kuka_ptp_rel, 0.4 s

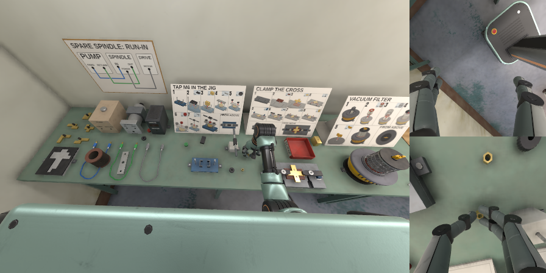R joints 9 1 92 1 -100 -76, 464 -242 891, 0 0 -100, 25 97 0, 2, tips 0 -10 146, 12 9 147, -12 9 147. L joints -58 32 123 18 -62 69, 109 331 832, 0 0 -100, -64 -77 0, 126, tips 0 75 145, 12 -74 147, -12 -74 147. Torso joints 861. Base. Camera 121 3 1609, 54 2 -84, 3 -100 0

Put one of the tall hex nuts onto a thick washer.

R: PTP_REL {A1 -2.13, A2 4.97, A3 8.61, A4 5.09, A5 -6.37, A6 -13.51}
R: GRIP(0.0)
R: SET_index({index_x 0.0, index_y -1.1, index_z -0.4})
L: PTP_REL {A1 0.00, A2 -0.08, A3 0.04, A4 -0.08, A5 -0.05, A6 -0.02}
